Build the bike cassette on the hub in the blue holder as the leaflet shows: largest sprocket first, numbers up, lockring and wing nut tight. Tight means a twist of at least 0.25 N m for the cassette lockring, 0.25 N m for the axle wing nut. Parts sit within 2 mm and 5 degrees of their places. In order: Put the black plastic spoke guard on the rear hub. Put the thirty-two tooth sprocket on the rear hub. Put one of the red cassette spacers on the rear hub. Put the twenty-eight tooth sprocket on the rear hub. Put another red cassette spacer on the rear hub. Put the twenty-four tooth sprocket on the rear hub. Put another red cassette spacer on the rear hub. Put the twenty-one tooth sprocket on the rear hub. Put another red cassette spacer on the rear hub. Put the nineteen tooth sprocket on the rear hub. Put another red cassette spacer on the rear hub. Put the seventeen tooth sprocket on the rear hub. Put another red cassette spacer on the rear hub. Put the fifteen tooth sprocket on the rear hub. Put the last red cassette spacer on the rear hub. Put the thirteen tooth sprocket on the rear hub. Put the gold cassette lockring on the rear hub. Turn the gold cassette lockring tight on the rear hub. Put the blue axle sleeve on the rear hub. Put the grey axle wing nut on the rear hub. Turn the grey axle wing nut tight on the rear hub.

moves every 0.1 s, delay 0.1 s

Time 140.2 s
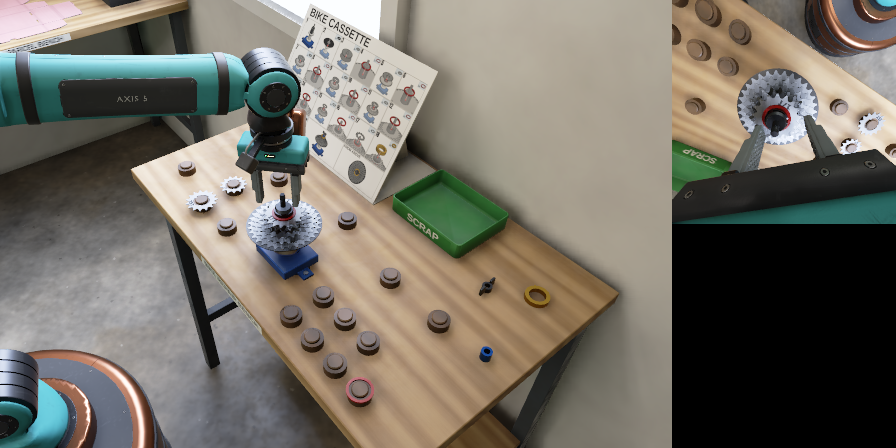C544 R474669435500600500401500517056

R455507534
R454521533
R456531533
R456534532
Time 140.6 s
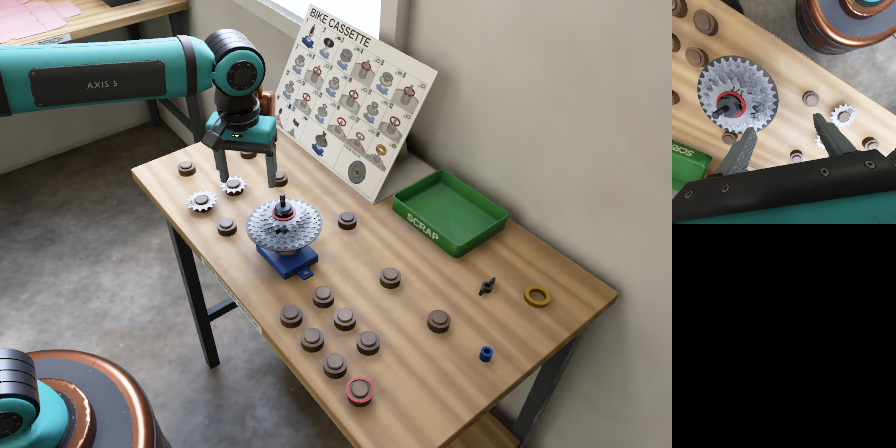C544 R459669447500600499401500517079

R456535533
R456535532
R456535532
R459533530
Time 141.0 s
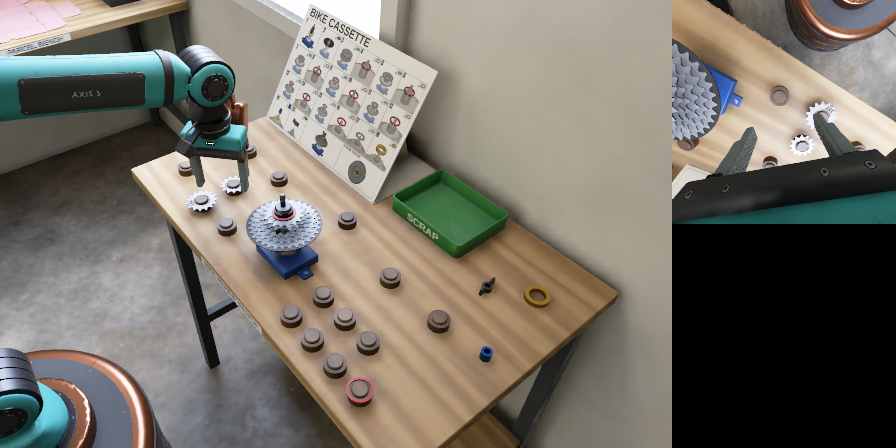C544 R444682458500600499401500517079

R466527525
R475520518
R486510509
hold
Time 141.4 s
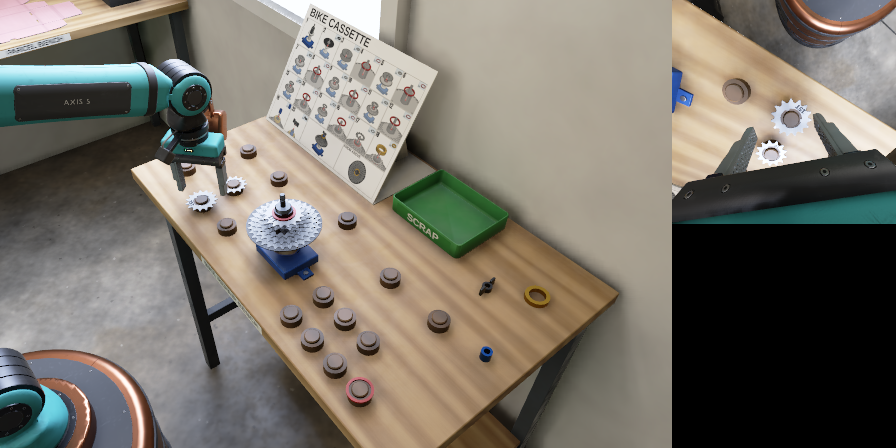C544 R432692468500600499401500517079

hold
hold
hold
hold
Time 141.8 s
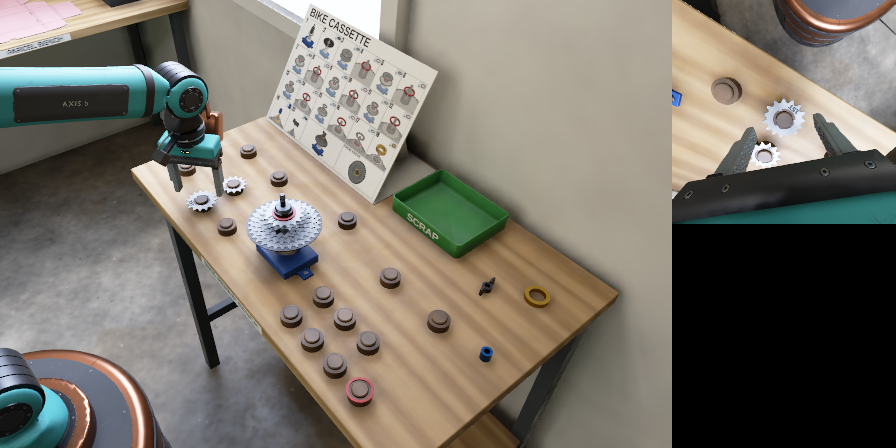C544 R431693469500600500401500517079

hold
hold
hold
R500500499
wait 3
R499502500
R499506500
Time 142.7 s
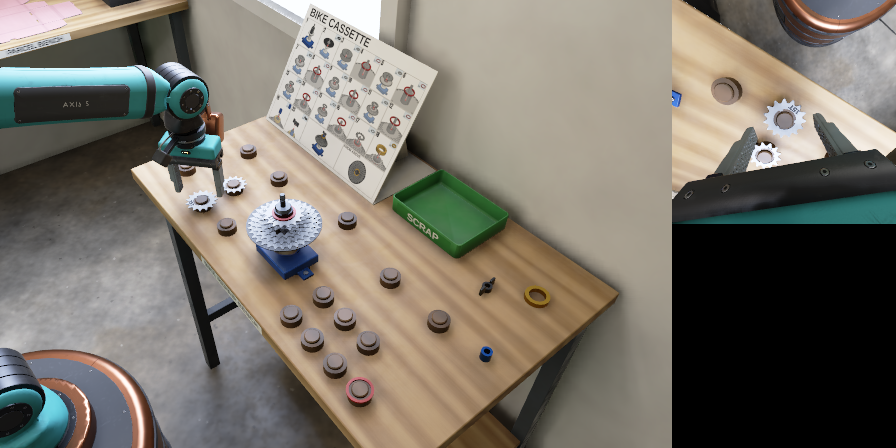C544 R431693468500600500401500517079

R499512500
R499515499
R499515499
R499511500
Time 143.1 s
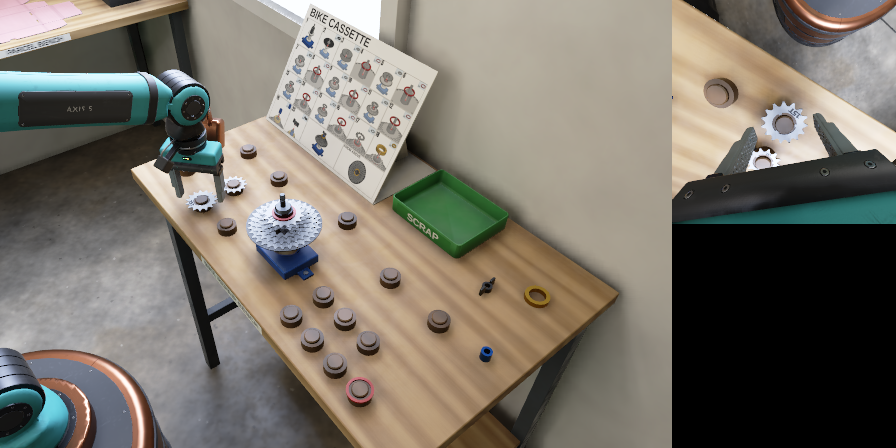C544 R431698468500600500401500517079

R499506500
hold
hold
R500499499500500500460
R500499499500500500460
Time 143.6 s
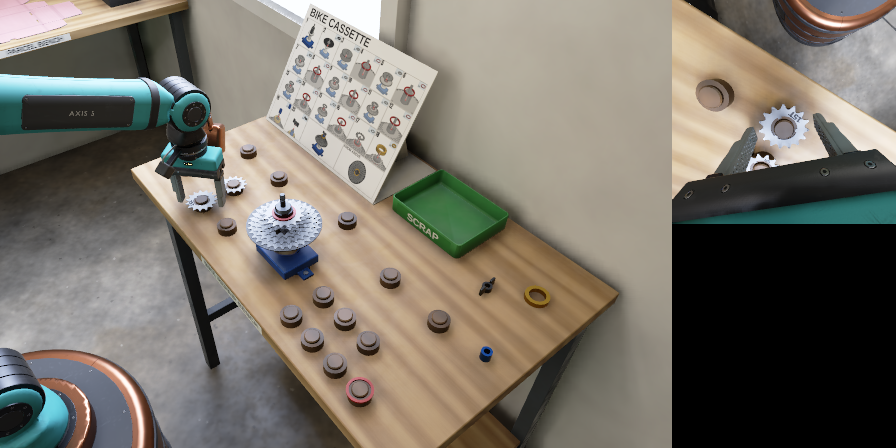C544 R431700469500600500401500517079

R500499499500500500460
R499499499500500500460
R499498500500500500490
R499494500500500500490
R500487499500500499490
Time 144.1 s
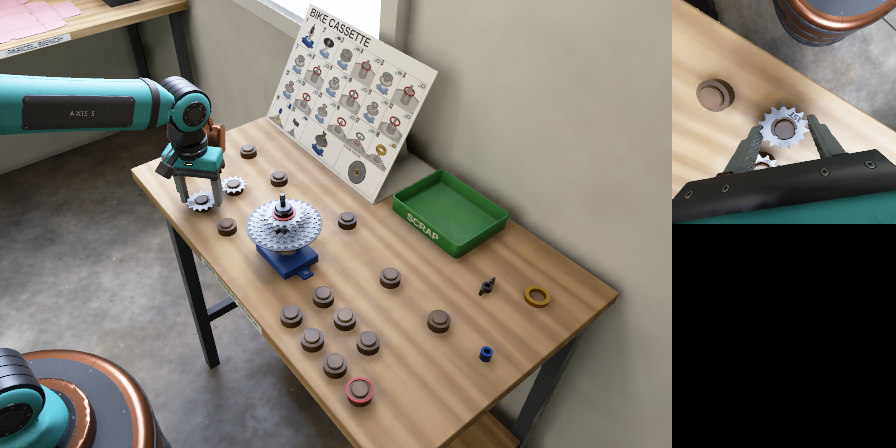C544 R431700468500600500401500517063

R503477496500499499500
R508469493
R518464486500498500500
R528463478500497501500
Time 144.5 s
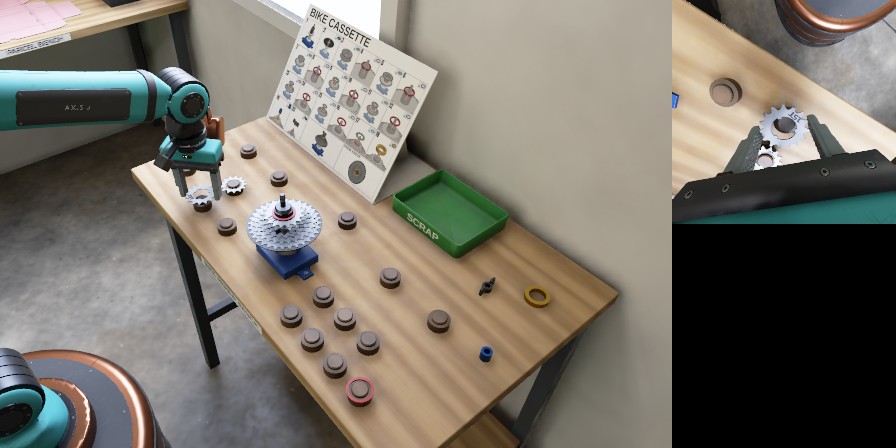C544 R432694468501600500401501516063

R536462472500495500500
R540462469500495500500
R541463467500495499500
R542463467499495500500
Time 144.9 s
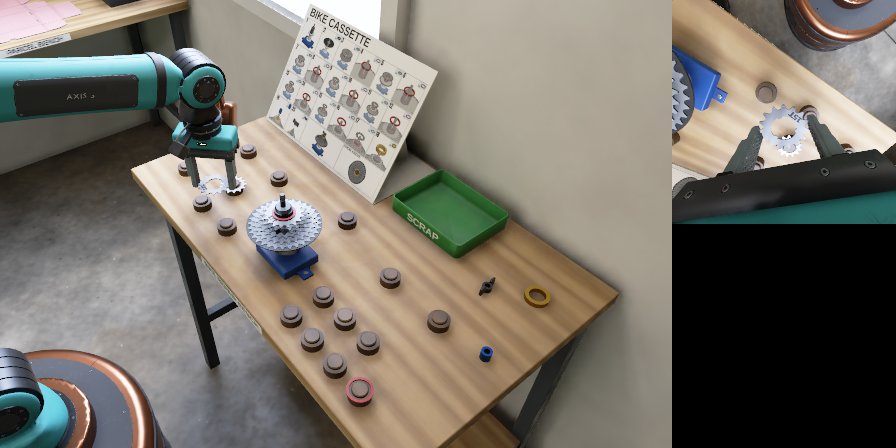C544 R443681459500600501401500511063

R542463467499495500500
R542464467499495500500
R543468466499495499500
R544474465499495499500
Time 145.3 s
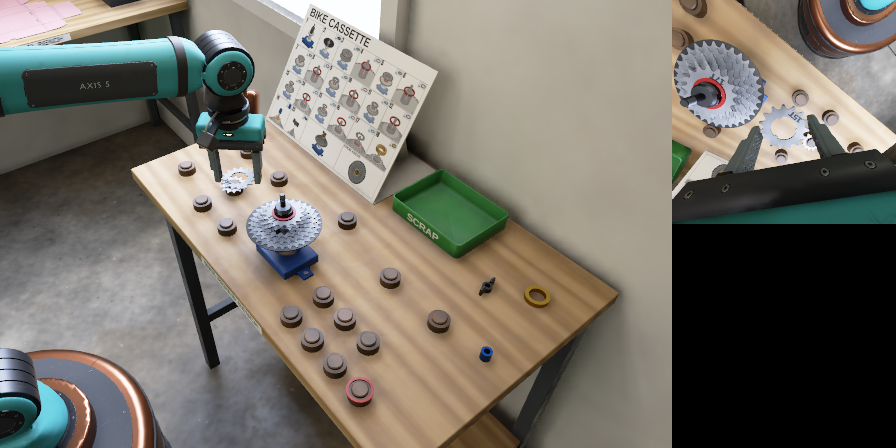C544 R458668448500600500400499505063

R543486466499495499500
R540498469500496500500
R529512477500497500500
R517521486
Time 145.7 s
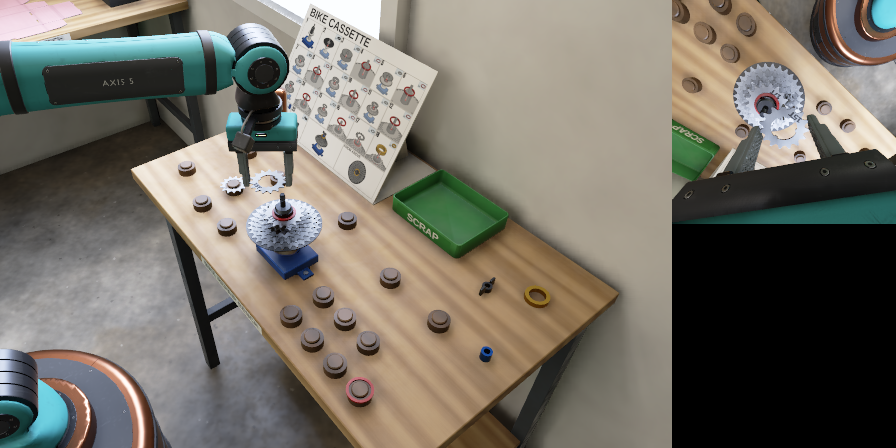C544 R473662436500600500400500499063

R506523494
R501518498
R499510500
R499504500
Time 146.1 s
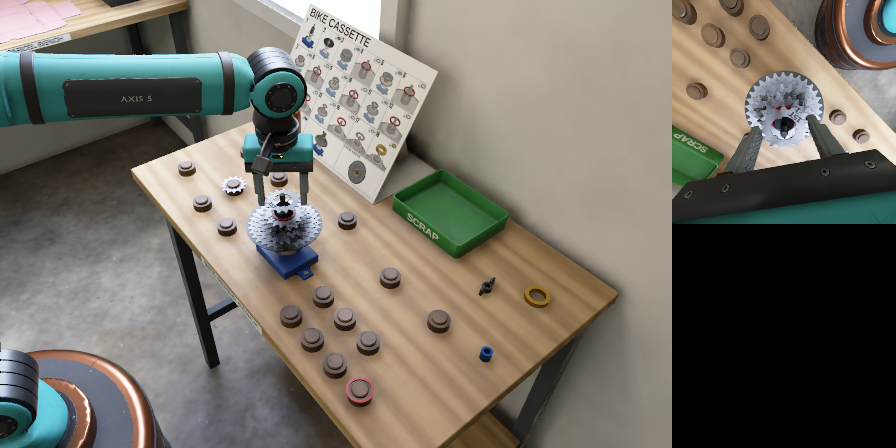C544 R478670432500600500400500498063

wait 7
R498498500
hold
hold
R498499500
R498501500
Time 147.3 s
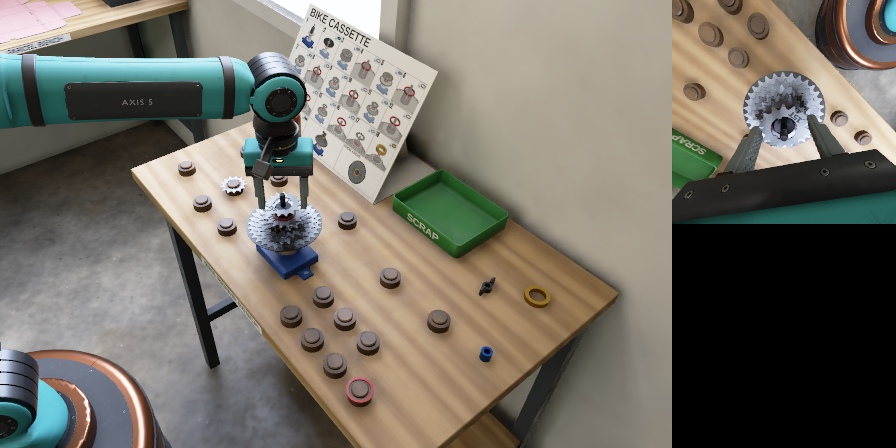C544 R478671432500600500400500498063

R498504500
R499508499
R499509499
R499508499
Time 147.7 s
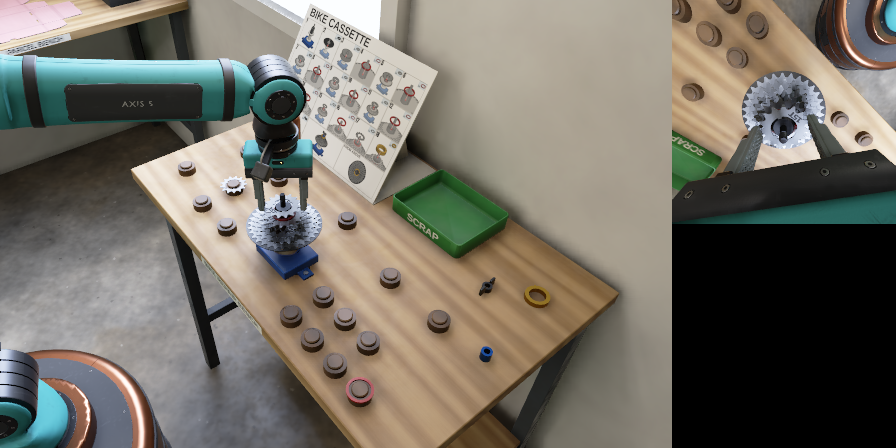C544 R477673432500600500400500498063

R498504500
hold
hold
hold
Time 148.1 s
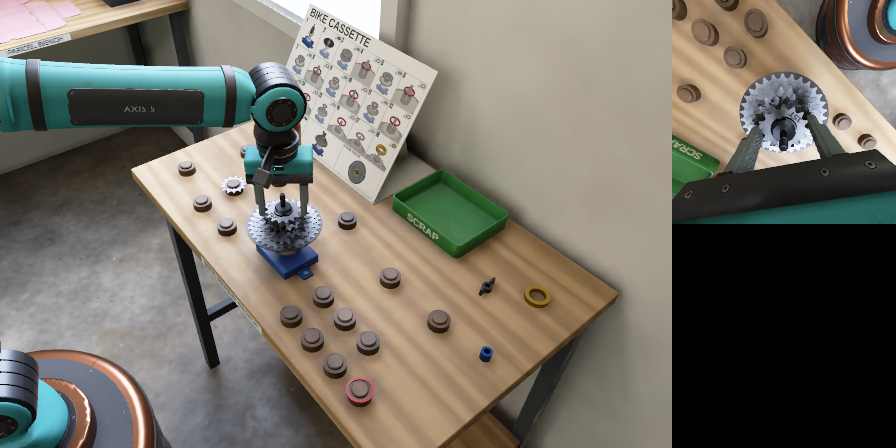C544 R478675432500600500400500498063

R499499500500499500513
hold
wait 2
R499495499
R500490497
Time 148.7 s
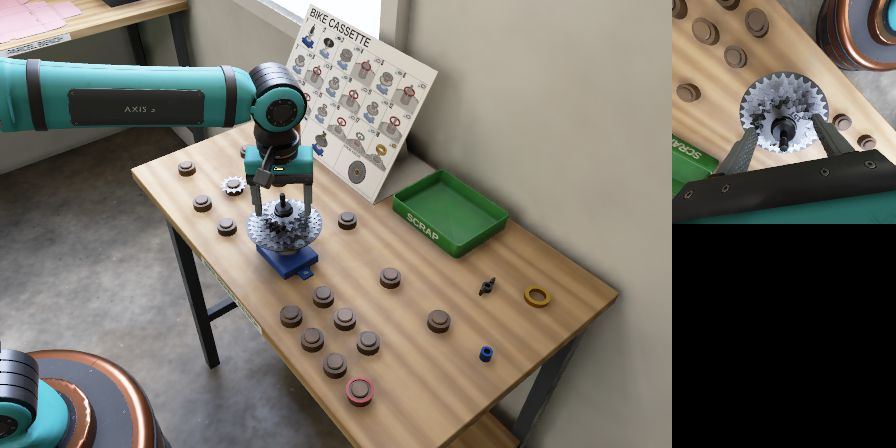C544 R478675432500600500400500497076

R503488489
R509491476
R516499462499500500480
R521508451
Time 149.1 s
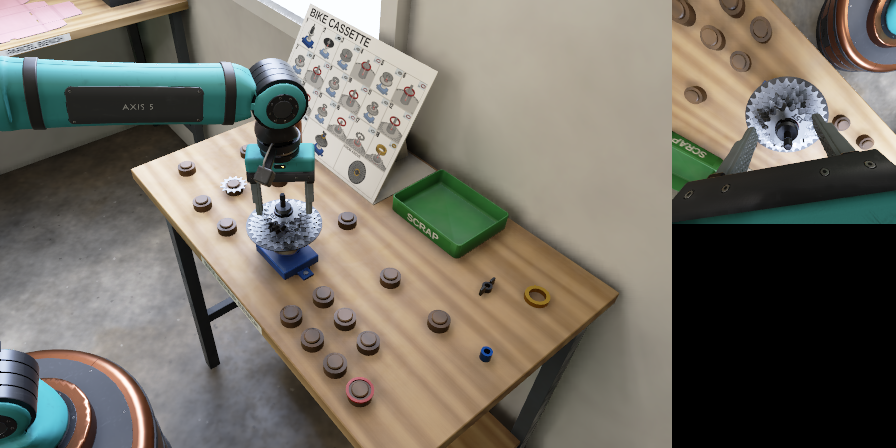C544 R479672429500600500400500497076

R524514444
R525516441500500499500
R525516440
R525517441
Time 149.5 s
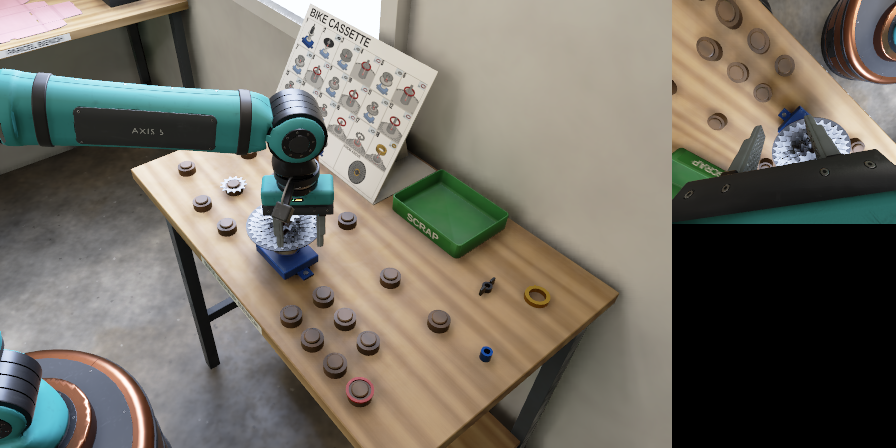C544 R487676411500600500400500497056

R525517441
R525517441
R525517440
R525517440
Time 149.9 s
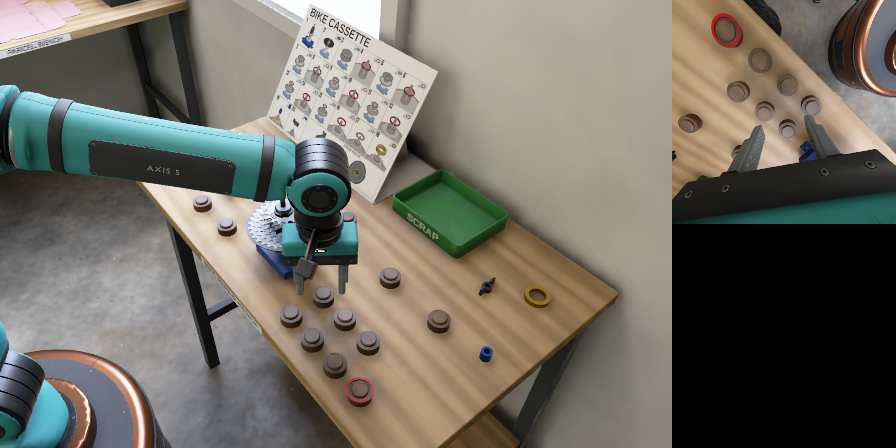C544 R496683390500600501400500497056

R525517441
R524517442
R522515449
R517511460
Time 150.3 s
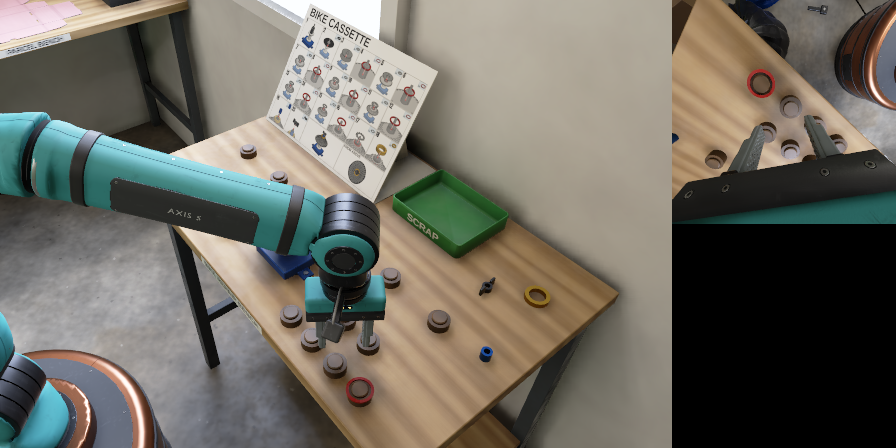C544 R505689369500600501400500497056

R510506474
R504502487
hold
hold
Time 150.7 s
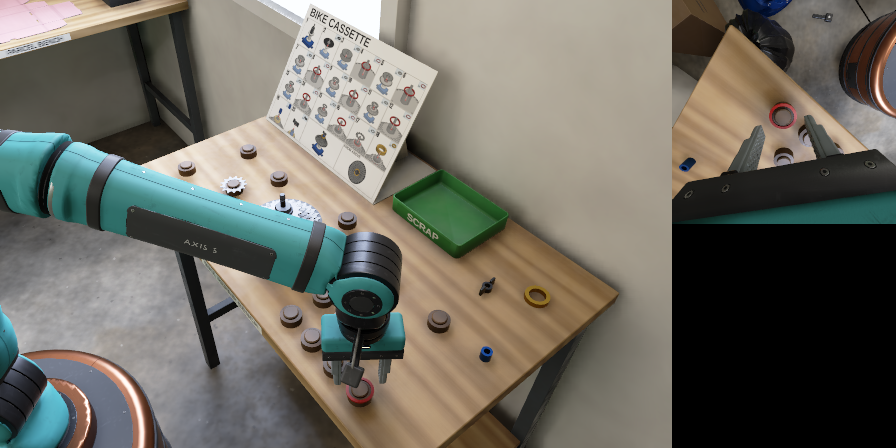C544 R510692358500600500400500497056

hold
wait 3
R499502500
R499506500500501500500
R499512500
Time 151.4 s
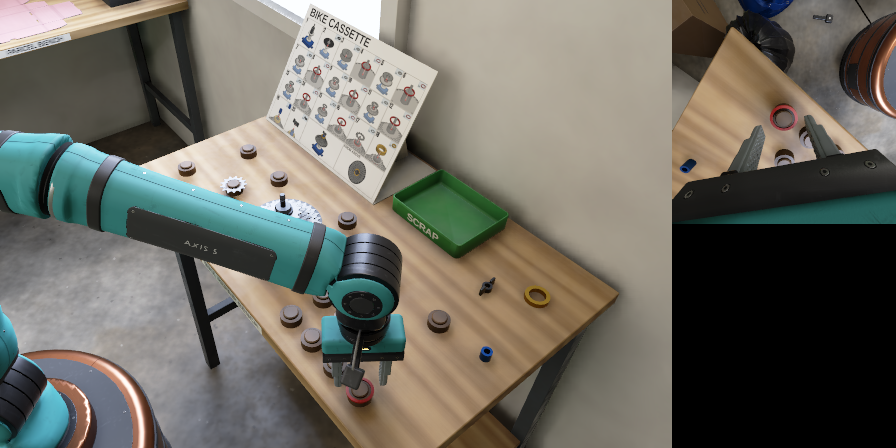C544 R510693358500600500400500497056

R499515500
R499515500
R499512500
hold
